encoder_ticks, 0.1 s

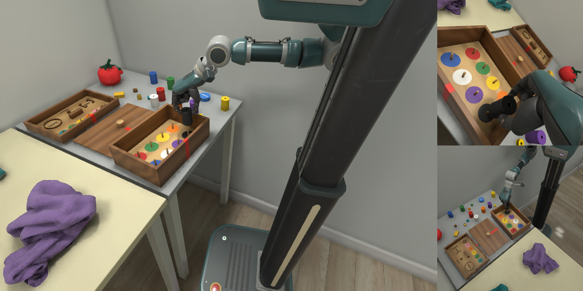R joints -37 13 4 125 14 -52 -2, 297 -199 118, -1 0 -100, 99 11 -1, 18, tips 16 24 124, 16 69 125, 6 45 63, -10 43 56, -22 42 51. Torso joints 902. Base. Camera 86 416 550, 12 -73 -67, -98 -18 3
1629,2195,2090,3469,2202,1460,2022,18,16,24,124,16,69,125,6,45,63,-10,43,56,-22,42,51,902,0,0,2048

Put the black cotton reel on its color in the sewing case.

1638,2190,2075,3418,2195,1506,2016,3,16,38,121,17,56,122,6,45,63,-10,43,55,-22,42,51,903,0,0,2048
